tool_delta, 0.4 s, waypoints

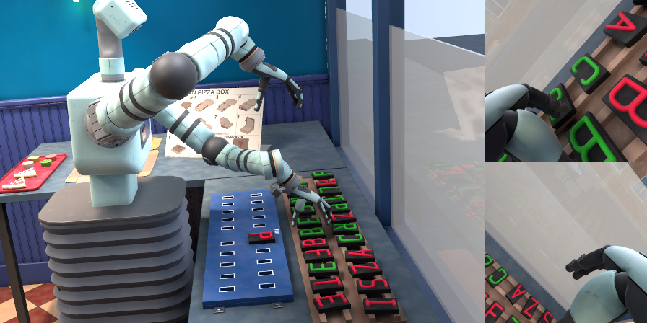R 59 316 1429, 0 100 0, 100 0 2, 81, tips 13 -10 103, 18 89 104, 3 90 105. L 137 686 1558, 0 100 1, -100 0 -1, 81, tips 13 9 104, 18 -86 105, 4 -88 105. Base. Camera 743, -2 30 95, 100 8 0

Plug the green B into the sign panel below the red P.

R500500500 L499500501500500501500t500500500i500499499m500500500 B500500500
